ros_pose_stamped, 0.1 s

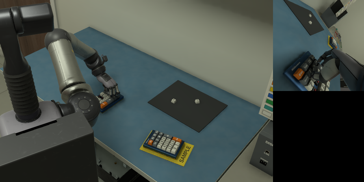R 387 -397 836, -4 -1 -100, -92 -38 4, 8, tips 15 25 91, 15 54 92, 6 37 62, -8 34 55. Base. Camera -682 65 1787, 68 -38 -62, -48 -88 1
pose: {position: {x: 0.3875, y: -0.3970, z: 0.8357}, orientation: {x: 0.831, y: -0.556, z: -0.011, w: 0.015}}
gripper: {position: 0.0082}
thumb: {thumb_x: 0.0147, thumb_y: 0.0246, thumb_z: 0.0907}
index: {index_x: 0.0146, index_y: 0.0543, index_z: 0.0918}
middle: {middle_x: 0.0056, middle_y: 0.0366, middle_z: 0.0618}
ring: {ring_x: -0.0085, ring_y: 0.0340, ring_z: 0.0551}
base: {forward: 0.0000, left: 0.0000, turn_left: 0.000}

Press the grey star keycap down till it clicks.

pose: {position: {x: 0.3794, y: -0.4036, z: 0.8302}, orientation: {x: 0.829, y: -0.555, z: -0.037, w: 0.058}}
gripper: {position: 0.0086}
thumb: {thumb_x: 0.0148, thumb_y: 0.0247, thumb_z: 0.0907}
index: {index_x: 0.0141, index_y: 0.0538, index_z: 0.0916}
middle: {middle_x: 0.0056, middle_y: 0.0366, middle_z: 0.0619}
ring: {ring_x: -0.0084, ring_y: 0.0340, ring_z: 0.0552}
